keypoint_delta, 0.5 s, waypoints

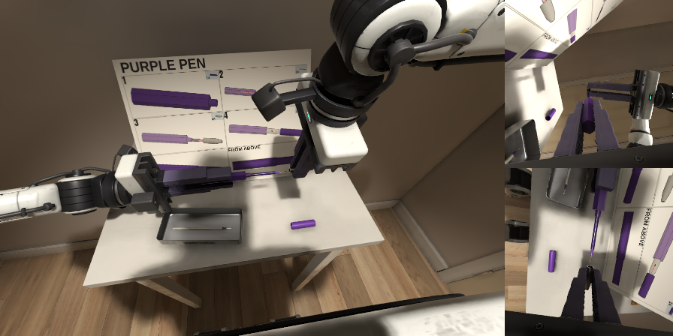R 90 295 247, -3 97 24, -13 -24 96, 11. L -51 302 228, 99 0 14, 0 -100 0, 15. Base. Head -8 50. Camera 433, 0 77 64, 100 0 0

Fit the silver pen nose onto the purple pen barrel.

R464500494500498504501501495 L500500500501506500501493500
